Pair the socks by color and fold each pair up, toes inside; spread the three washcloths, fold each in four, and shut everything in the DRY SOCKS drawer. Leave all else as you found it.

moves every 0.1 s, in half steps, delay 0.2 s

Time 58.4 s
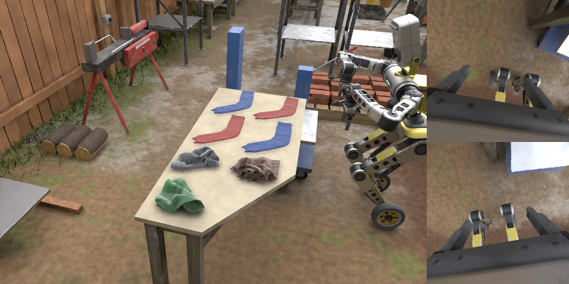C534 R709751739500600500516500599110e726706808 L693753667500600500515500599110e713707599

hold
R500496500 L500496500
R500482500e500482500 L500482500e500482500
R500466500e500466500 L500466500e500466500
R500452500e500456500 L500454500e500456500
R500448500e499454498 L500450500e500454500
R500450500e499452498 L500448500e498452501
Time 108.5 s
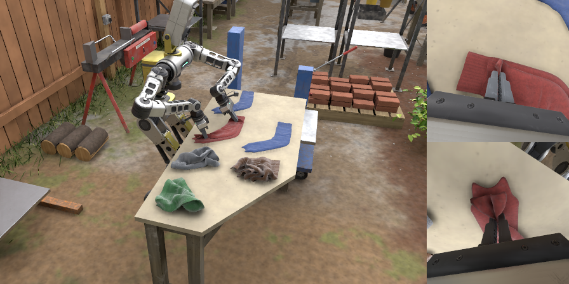C534 R494759641527596510465500594005e422689594 L540758685556582488479500402004e535704758

R500500500500500500540 L502500511500500500540
R500500500500500500540 L504500521500500500540
R500500500500500500540 L506500527500500500540
R500500500500498500540 L505500523500500500517
R500500500500500500540 L504500514
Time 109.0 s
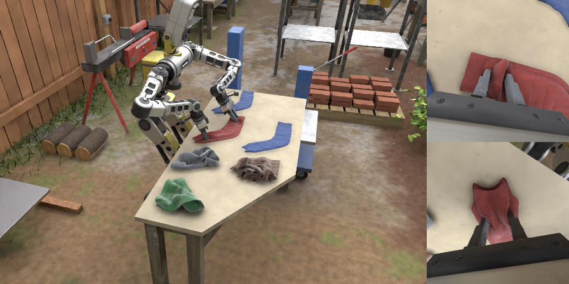C534 R493759641528596510465500594045e422688594 L540758687556582488479500402043e536704760

R500500500500500500520
hold
hold
R500494500 L501500504500500500494
R502488499 L502500511
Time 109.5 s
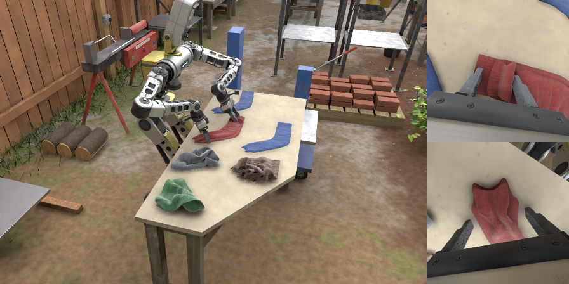C534 R493759641528596510464500593105e422688594 L541758690556582488479500402060e536704763

R502482499 L505500518500500500496
R500478500 L504500521
R498474501 L504500521
R500474500 L505500523
R501476502 L504500521
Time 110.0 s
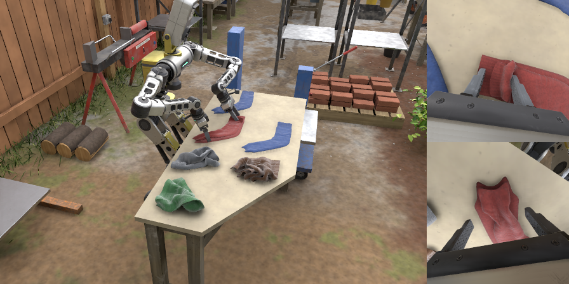C534 R494756641527596510464500593105e421688594 L541758693556582487479500402050e537704767

R502476499 L504500521e504490521
R503478498 L504500521
R504478499 L504500521
R509478499 L506500520
R511478498 L505500518
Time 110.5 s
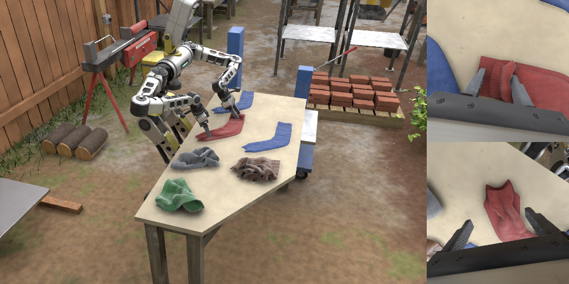C534 R494749640528596510464500593105e420686594 L543758699556582487479500402050e537703773

R511476495 L504500517
R514474496 L504498517
R518472495 L504490514
R524468494 L508478512
R536462489 L510456508
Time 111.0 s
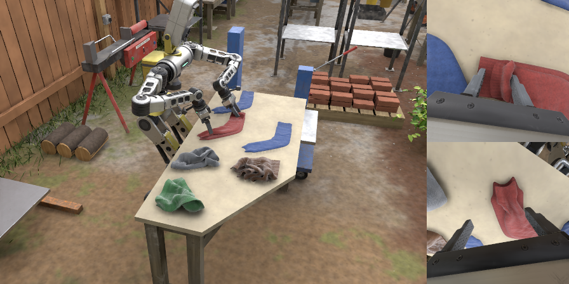C534 R497743640528596510464500593105e422686594 L544758704556582487479500402050e537702778

R544460488e538488496 L512440507e508462512
R540466488 L512440504
R529474490 L508452502
R517488496 L504474502
R506496498
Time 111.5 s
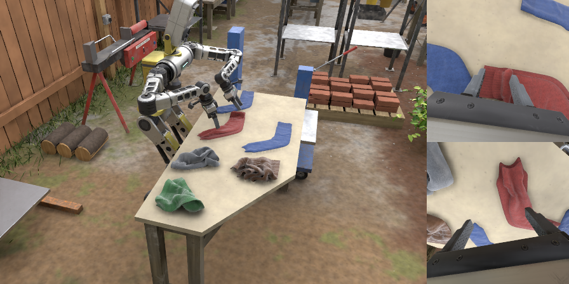C534 R506733637527596510464500593105e430684593 L546747706556582487479500402050e539695781

hold
hold
hold
R517500496500500500494 L520496490500502500494
R534502490499502503500 L539490479501502497500
R554504484498502504494 L561486469499502496494
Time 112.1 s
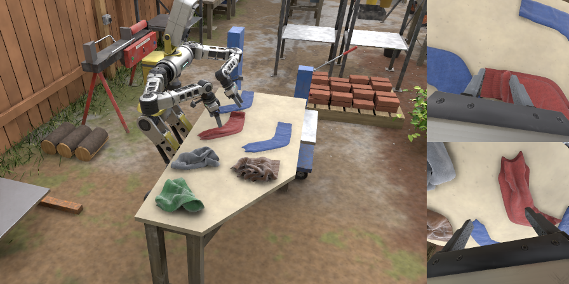C534 R508731636527596510464500593105e431683593 L547743707556582488479500402050e539694782

R565504479498502504500 L576486460498504494500e503486483
R571504477498500504494 L583488455498506494500e503488479
R570506476498500504500 L583492455498506494500e502490475
R568508477498502504494 L581494456497506495500
R568508477498502504500 L581496456498506494500
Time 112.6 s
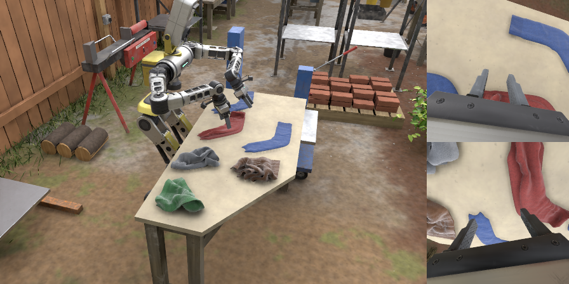C534 R522732632524597509465500594088e445683594 L563740698559580486476500403038e539691777

R567512478499502503494 L582500454498504494500
R567520475499502503500 L583506451497504492500
R569536474498502504494 L586520449497504495500e492512441
R569550474498502504500 L588534447497504495500e487514429
R563558476498502504494 L581542452498504494500
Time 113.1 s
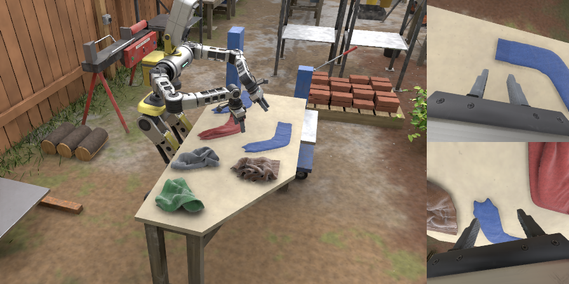C534 R541735625520598508467500594076e461685599 L586740686562576482472500404038e539692767

R552560478498502504500 L568544458498504494500
R540554484498502501494 L548540471
R525546491498500501500 L531534485498502497500
R516538495497500499494 L517530493
R512532497 L511528495
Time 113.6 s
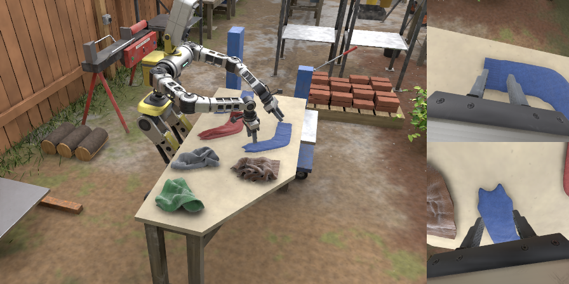C534 R556750620516598506468499595058e475690608 L605750675564574479469500405038e534697748

R508524497500500500494 L507522496
R503516498 L503516498
R500508500500500500494
hold
R500500500
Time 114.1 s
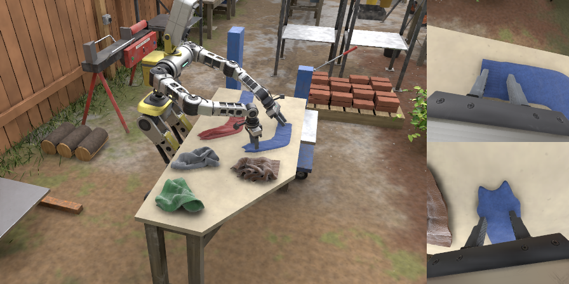C534 R559758619516599506468500595046e479694611 L608756673565573478468500405038e531701742

hold
L500502500
R501506502 L500506500
R501512502500500500497 L500514500
R501516502 L503516501
R503514501 L503516501
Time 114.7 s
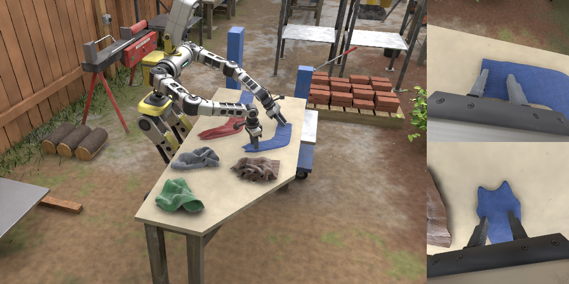C534 R559758619516599505468500595040e479694611 L608757673565573478468500405038e531701742

R500510500
R500504500
hold
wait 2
L500506500501500502500
hold
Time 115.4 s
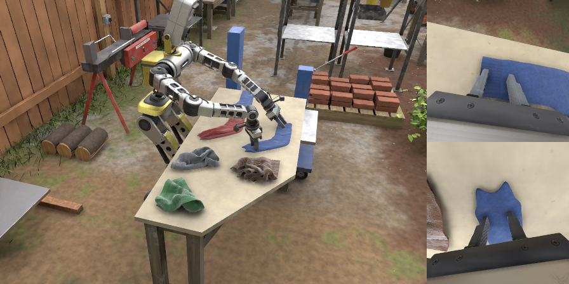C534 R559761619516599505468500595037e479695612 L609759673565573478468500405038e530703741

hold
R500504500500500500494 L499506498500500500494
L498506494
L496506491501500502494
R500504500500500500494 L495506489
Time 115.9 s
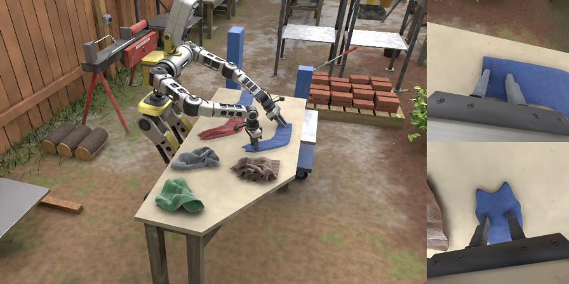C534 R559761619517598505468500595031e479695612 L609759673565573478468500405033e529703740

L497506492501500502494
R499504498500500500494 L497506492
L497506492498500501494
R499504498501500502494 L497506492
L497506495500500500495
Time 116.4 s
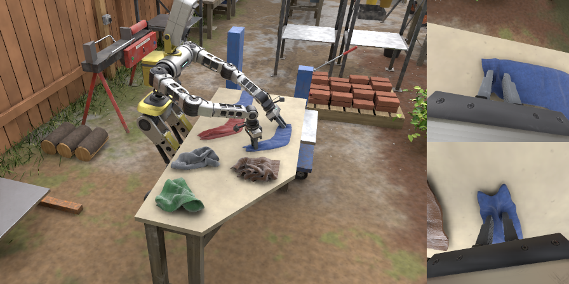C534 R559761619517598505468500595019e479695612 L608759671565573478468500405015e527703737

R500504500500500500496 L497506495
L498506497501500502497
R499504498500500500497
L498506501501500502497
R500504500501500502497
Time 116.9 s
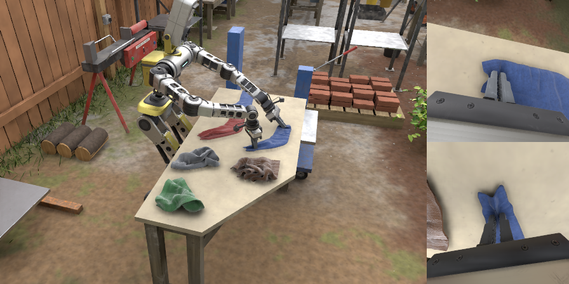C534 R559761619517598505468500595004e479695612 L608759670565573478468500405005e526703735

hold
hold
R497486499500500500504 L497486502
R494464502 L495464503499500503504
R491436504 L493436507
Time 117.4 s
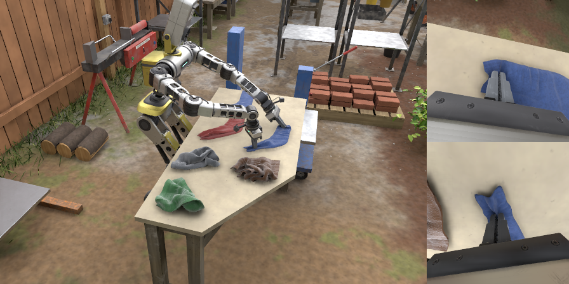C534 R559761619516598506468500595003e479695612 L608759670565573478468500405003e526703735

R489422509 L488422508500500500500e531456547
R488424510 L486424512
R485436514 L485436514
R484448523 L483448525501498502500
R484454537 L484454537499498503500
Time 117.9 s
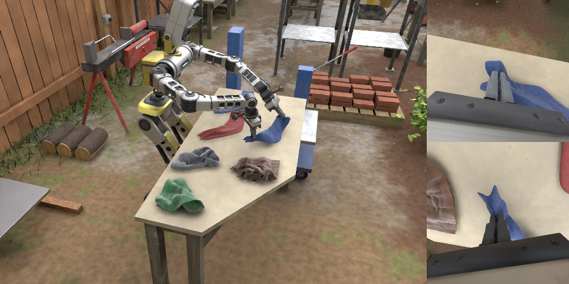C534 R556743621517598506468500595003e476689608 L605742672565573478468500405003e534694745

R483456551500498500500 L482458553499498503500
R484458563 L482458567
R483462573500498500500e512476507 L481462577502498503500e514472584
R483466580 L480466582
R481472584501498502500 L478472586501498504500
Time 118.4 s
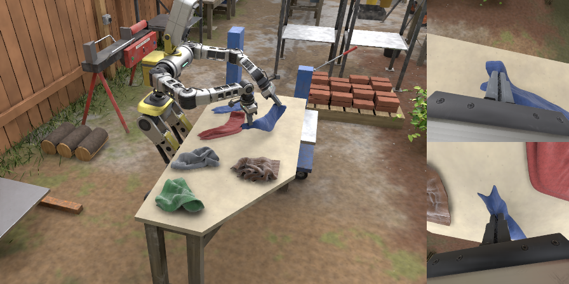C534 R552731634517598506467500594003e474683607 L600730685564574479469500405003e539688762

R480478587501498502500 L479478588501498504500
R481482584500498500500 L479484588502498503500
R479488581500498500500 L477490585502498503500
R477494577500498500500 L474496581e482494579
R474498574500498500500 L472500578501498504500e479494574
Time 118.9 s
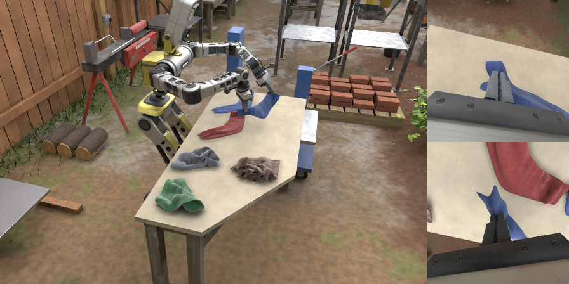C534 R547725656517598506466500594003e479679610 L594723708562576481471500404003e539684786

R472500574 L468502576502498506500e474496570
R469502573501498502500 L466504575e469498570
R464502573 L464504576502498503500
R464502573500498500500 L462504577501498504500
R466504575 L462504577502498506500
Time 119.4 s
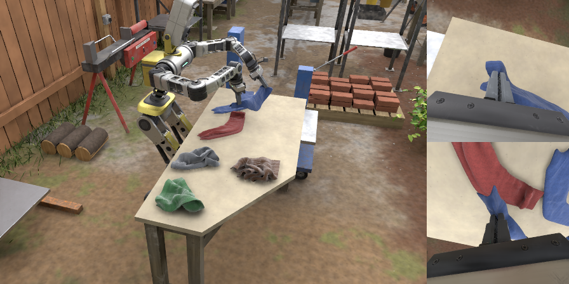C534 R539724676516599506464500593003e485678616 L585723729560578482472500404003e532683806

R467506574500498500500 L464506576
R469506573 L467506574502498503500
R471506569 L471506572501498504500
R476508569500498500500 L476508569502498506500
R479514566 L480514568
